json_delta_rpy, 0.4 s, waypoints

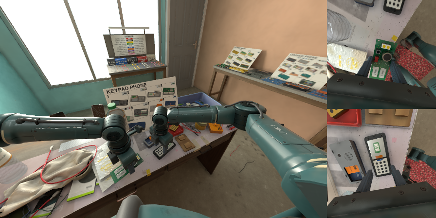R 446 -90 44, 1 1 -100, -87 -49 -1, 50. L 365 62 92, -1 0 -100, -88 -48 1, 49. Base. Head -14 36. Camera 114 -21 530, 78 -20 -59, -24 -97 0

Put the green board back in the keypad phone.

{"right": {"position": {"x": -0.4, "y": -0.1, "z": 6.9}, "rotation": {"roll": 0.0, "pitch": 0.1, "yaw": 0.0}}, "left": {"grip": 0.40}, "base": {"forward": 0.0, "left": 0.1, "turn_left": 0.0}}
